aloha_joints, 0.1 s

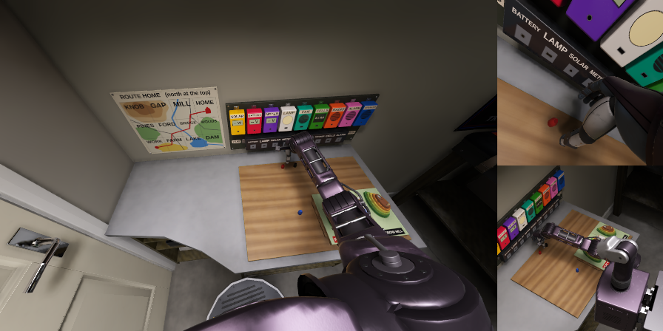R joints 32 32 -14 71 21 -64 24, 593 -358 104, 0 0 -100, 94 -35 0, 65, tips 13 1 104, 18 78 105, 3 78 105, -10 78 102, -23 78 91. Torso joints 783. Base. Head -17 50. Camera 125 -25 680, 61 -19 -77, -29 -96 0
[0.564, 0.564, -0.240, 1.235, 0.363, -1.124, 0.412, 0.81, 0.013, 0.001, 0.104, 0.018, 0.078, 0.105, 0.003, 0.078, 0.105, -0.010, 0.078, 0.102, -0.023, 0.078, 0.091, 0.783, 0.000, 0.000, 0.000, -0.297, 0.871]

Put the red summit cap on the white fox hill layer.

[0.560, 0.552, -0.244, 1.205, 0.354, -1.092, 0.410, 0.50, 0.013, 0.014, 0.104, 0.018, 0.065, 0.105, 0.003, 0.065, 0.105, -0.010, 0.065, 0.102, -0.023, 0.065, 0.091, 0.783, 0.000, 0.000, 0.000, -0.296, 0.871]
